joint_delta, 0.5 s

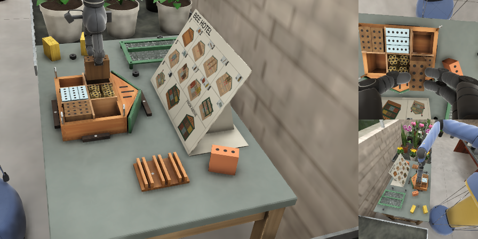R joints 94 56 -117 122 -67 -9 72, 587 -324 151, -1 3 -100, 16 99 3, 28, tips 0 -27 159, 15 23 161, -15 23 161. Torso joints 908. Base. Camera 281 -1409 754, 40 69 -60, 89 -45 7

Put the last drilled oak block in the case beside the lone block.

R497501499498501495497486t500518490i500486493m500485493 B500500500
